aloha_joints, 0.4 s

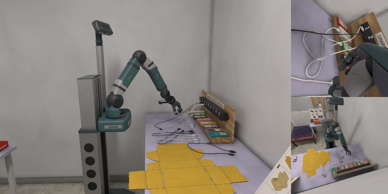R joints -31 29 119 -14 -24, 534 289 100, 28 -11 -95, 64 76 10, 7, tips 18 31 107, 18 63 108, 6 44 75. Torso joints 590. Base. Camera 285 -1303 580, -2 98 -20, 100 1 -3
[-0.547, 0.501, 2.086, -0.241, -0.414, 0.08, 0.018, 0.031, 0.107, 0.018, 0.063, 0.108, 0.006, 0.044, 0.075, 0.590, 0.000, 0.000, 0.000]

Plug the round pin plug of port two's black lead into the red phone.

[-0.504, 0.428, 2.345, -0.339, -0.175, 0.07, 0.018, 0.031, 0.107, 0.018, 0.064, 0.108, 0.006, 0.044, 0.074, 0.590, 0.000, 0.000, 0.000]
